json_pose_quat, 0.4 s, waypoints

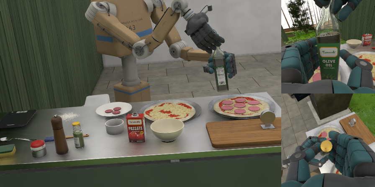R 701 -2 337, 62 24 -75, 33 -94 -3, 16, tips 0 -30 180, 43 12 184, 14 12 184, -14 12 184, -43 12 184. L 713 26 196, 63 -78 1, -77 -62 -13, 65, tips 0 49 180, 43 -42 183, 14 -42 183, -14 -42 183, -43 -42 183. Camera 1755 -1454 741, -71 62 -34, 68 73 -10
{"right": {"position": [0.701, -0.002, 0.337], "rotation": [0.074, -0.923, -0.149, -0.347], "gripper": 0.016, "thumb": [0.000, -0.030, 0.180], "index": [0.043, 0.012, 0.184], "middle": [0.014, 0.012, 0.184], "ring": [-0.014, 0.012, 0.184], "little": [-0.043, 0.012, 0.184]}, "left": {"position": [0.713, 0.026, 0.196], "rotation": [0.265, 0.615, -0.343, 0.659], "gripper": 0.065, "thumb": [0.000, 0.049, 0.180], "index": [0.043, -0.042, 0.183], "middle": [0.014, -0.042, 0.183], "ring": [-0.014, -0.042, 0.183], "little": [-0.043, -0.042, 0.183]}}

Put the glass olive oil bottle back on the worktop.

{"right": {"position": [0.701, -0.002, 0.340], "rotation": [0.076, -0.921, -0.144, -0.354], "gripper": 0.001, "thumb": [0.000, -0.003, 0.169], "index": [0.043, 0.000, 0.179], "middle": [0.014, 0.000, 0.179], "ring": [-0.014, 0.000, 0.179], "little": [-0.043, 0.000, 0.179]}, "left": {"position": [0.709, 0.033, 0.194], "rotation": [0.265, 0.617, -0.343, 0.657], "gripper": 0.092, "thumb": [0.000, 0.061, 0.180], "index": [0.043, -0.057, 0.184], "middle": [0.014, -0.057, 0.183], "ring": [-0.014, -0.057, 0.183], "little": [-0.043, -0.057, 0.183]}}
